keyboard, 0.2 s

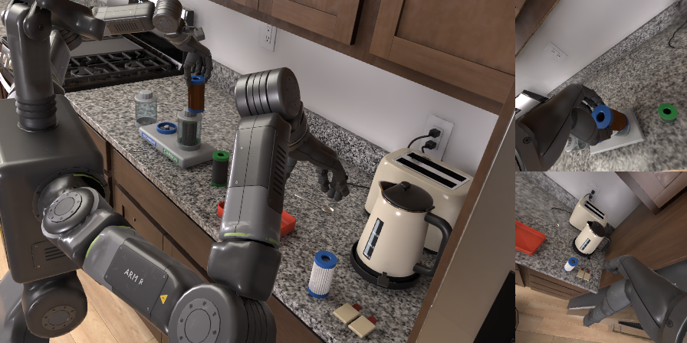R 122 431 665, 0 100 0, 85 0 52, 96, tips 15 -12 123, 21 106 124, 4 106 125, -13 107 122, -28 104 102. L -122 498 1329, -1 100 0, -64 0 -77, 41, tips 15 -18 124, 21 -74 125, 3 -74 126, -13 -67 121, -28 -69 109. Base. Camera 1702, 6 51 86, 99 -11 0

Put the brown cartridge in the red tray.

L> d26 f10 s37 e5 x14
